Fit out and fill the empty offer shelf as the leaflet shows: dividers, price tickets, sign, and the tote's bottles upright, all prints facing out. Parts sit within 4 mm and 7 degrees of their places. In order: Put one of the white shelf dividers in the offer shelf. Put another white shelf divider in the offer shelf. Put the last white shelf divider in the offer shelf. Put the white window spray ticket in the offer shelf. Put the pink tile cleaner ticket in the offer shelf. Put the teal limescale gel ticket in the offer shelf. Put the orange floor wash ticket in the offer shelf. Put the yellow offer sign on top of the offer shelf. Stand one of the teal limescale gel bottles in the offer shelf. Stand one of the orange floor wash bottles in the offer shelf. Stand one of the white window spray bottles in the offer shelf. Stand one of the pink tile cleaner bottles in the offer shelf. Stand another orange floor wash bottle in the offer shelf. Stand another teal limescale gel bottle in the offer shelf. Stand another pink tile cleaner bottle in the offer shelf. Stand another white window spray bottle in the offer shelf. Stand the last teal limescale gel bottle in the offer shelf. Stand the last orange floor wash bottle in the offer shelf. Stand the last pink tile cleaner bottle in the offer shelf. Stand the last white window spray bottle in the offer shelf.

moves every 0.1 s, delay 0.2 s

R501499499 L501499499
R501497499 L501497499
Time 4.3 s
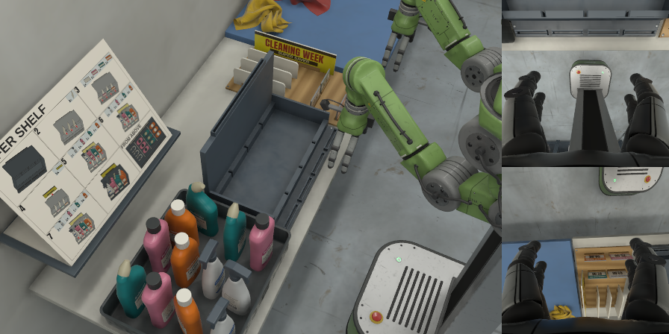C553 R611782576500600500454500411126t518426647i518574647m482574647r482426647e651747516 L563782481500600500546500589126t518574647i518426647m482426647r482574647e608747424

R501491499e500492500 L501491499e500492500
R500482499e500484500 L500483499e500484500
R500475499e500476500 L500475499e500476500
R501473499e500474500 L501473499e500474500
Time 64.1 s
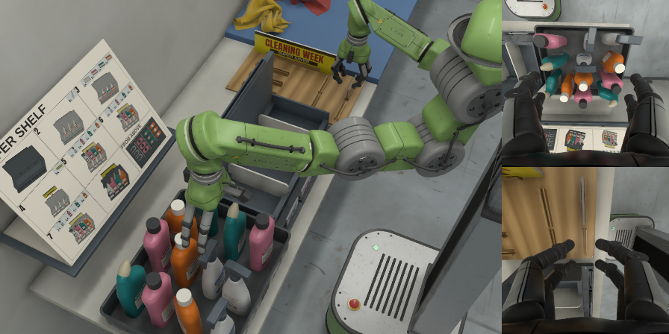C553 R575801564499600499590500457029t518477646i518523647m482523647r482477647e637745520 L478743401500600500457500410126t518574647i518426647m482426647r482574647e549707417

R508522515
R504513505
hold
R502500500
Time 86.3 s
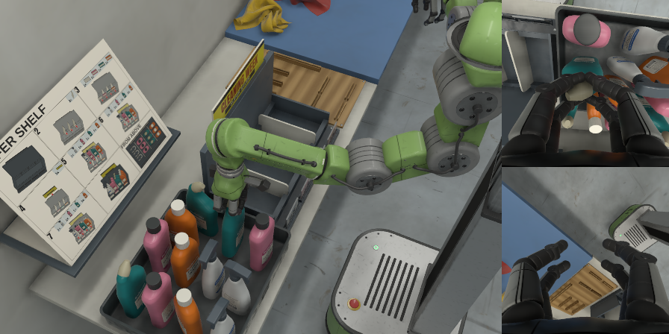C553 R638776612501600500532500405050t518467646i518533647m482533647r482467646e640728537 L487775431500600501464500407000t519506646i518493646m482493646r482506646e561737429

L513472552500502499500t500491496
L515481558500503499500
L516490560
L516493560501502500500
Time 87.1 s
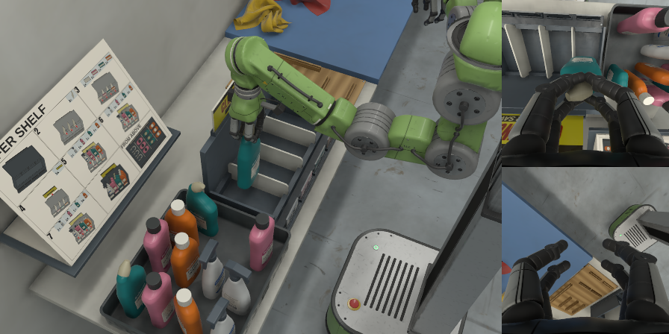C553 R639776612501600500532500405050t518467646i518533647m482533647r482467646e640728536 L498759474500600499458500409000t519505646i518493646m482494646r482506646e563724443

L517499560
L516499559
L515498553
L513498545
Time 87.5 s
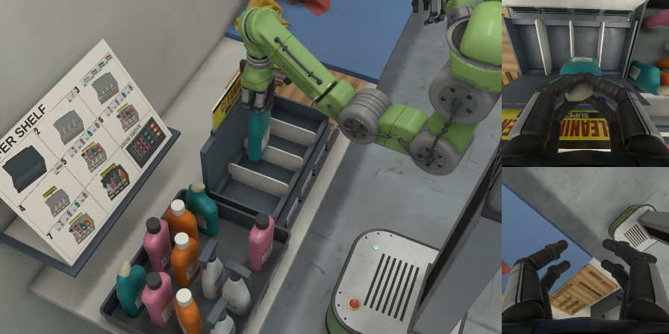C553 R639776612501600500532500405050t519467646i518533647m482533647r482467646e640728536 L504760496500600499457499410000t519505646i518493646m482494646r482506646e562724454

L510498533
L507498522
L503498510
hold
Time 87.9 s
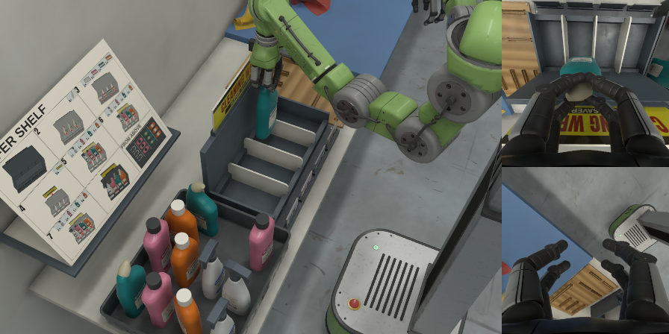C553 R639776613501600500532500405050t519467646i518533647m482533647r482467646e640728536 L509760517500600499457499410000t519505646i518493646m482494646r482506646e560724465

hold
hold
hold
hold
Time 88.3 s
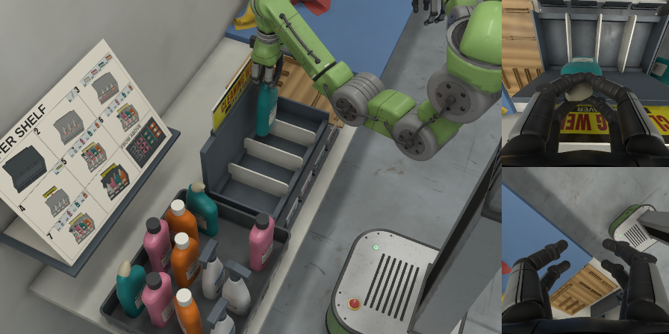C553 R639776612500600500532500405050t518467646i518533647m482533647r482467646e640728536 L510760519500600500457500410000t519505646i518493646m482494646r482506646e560724467

L501499498
hold
hold
L500498498
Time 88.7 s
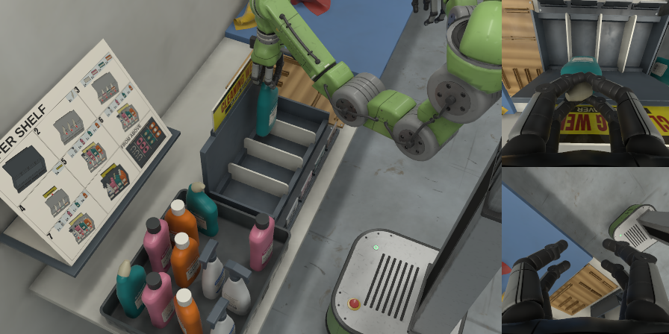C553 R639776613500600500532500405050t519467646i518533647m482533647r482467646e640728536 L510760519500600500457500410000t519505646i518493646m482494646r482506646e560725467

hold
hold
L500504499
L500511500501501500500
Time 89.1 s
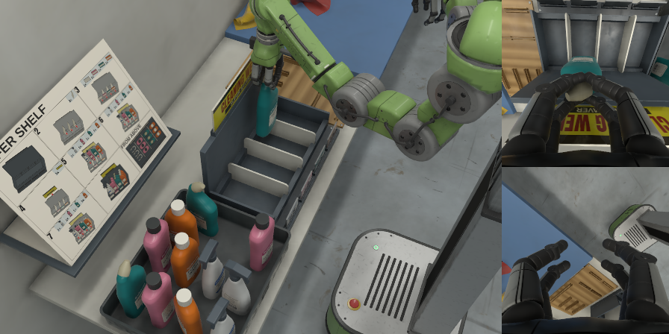C553 R639776612500600500532500405050t518467646i518533647m482533647r482467646e640728536 L510760518500600500457500410000t519505646i518493646m482494646r482506646e560725466

L500520500e501511498
L499527499e503510496
L499531499
L500530500
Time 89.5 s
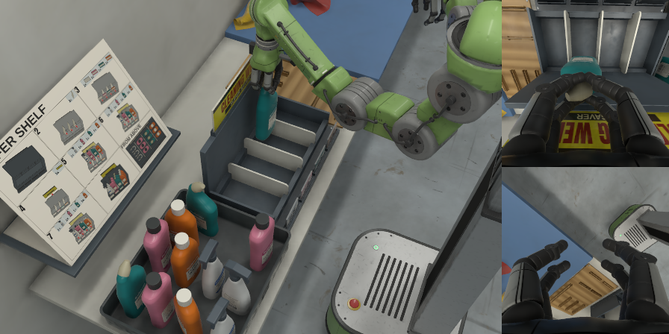C553 R639776613500600500532500405050t519467646i518533647m482533647r482467646e640728536 L509766519500600500456501410000t519505646i518493646m482494646r482506646e560728466

L500523500
L501517499500501501500
L501510499
L501507498
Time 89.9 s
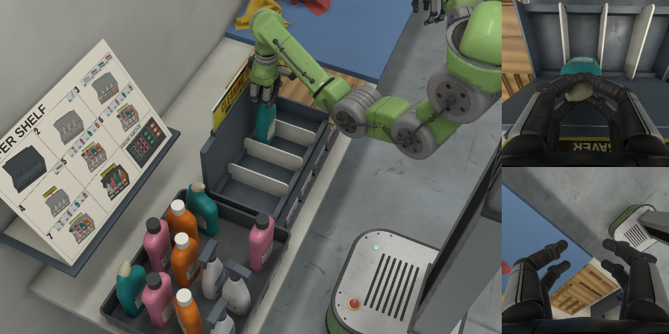C553 R639776612500600500532500405050t518467646i518533647m482533647r482467646e640728536 L509778519501600500456501410000t519505646i518493646m482494646r482506646e561733465

L500502498501500500500
hold
L499500497
L498500497
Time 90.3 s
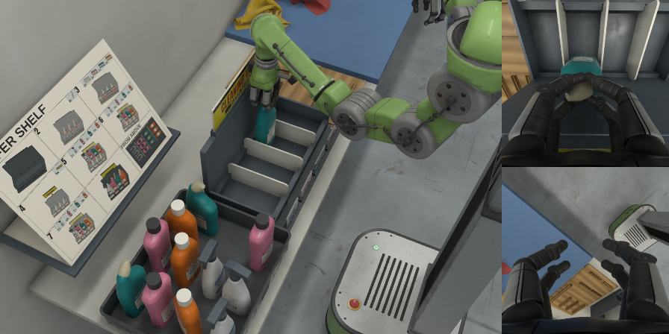C553 R639776612500600500532500405050t518467646i518533647m482533647r482467646e640728536 L509781519500600500455500411000t519505646i518493646m482494646r482506646e561735465

L499500497
hold
hold
hold
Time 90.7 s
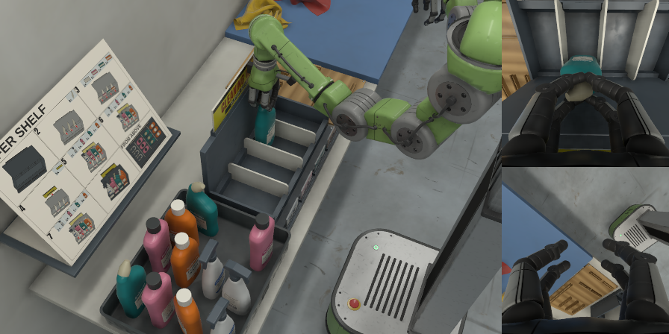C553 R639776612500600500532500405050t518467646i518533647m482533647r482467646e640728536 L508781519500600501455501411000t519505646i518493646m482494646r482506646e561735465

L500501499t499495497i500509496m500508496r500493496
Lt499510501i500493500m500492500r500508500
Lt499523501i500475501m500475501r500526501
Lt500527501i500469501m500469501r500531501
Lt500524500i500472500m500472501
L501497498i500486500m500486500
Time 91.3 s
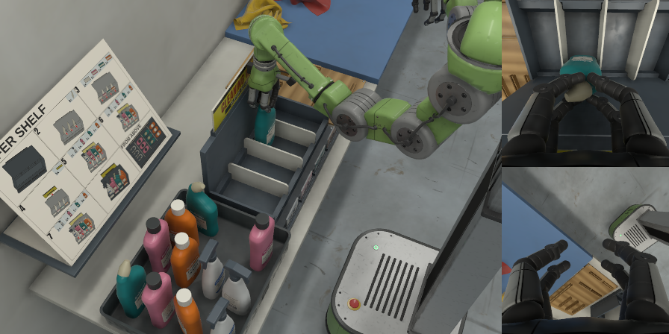C553 R639776612500600500532500405050t519467646i518533647m482533647r482467646e640728536 L508782519500600501455501411011t518514647i518487646m482487646r482513646e561735465

L501488498i500495500m500495500
L501478498
L500469498i500501500
L499465495
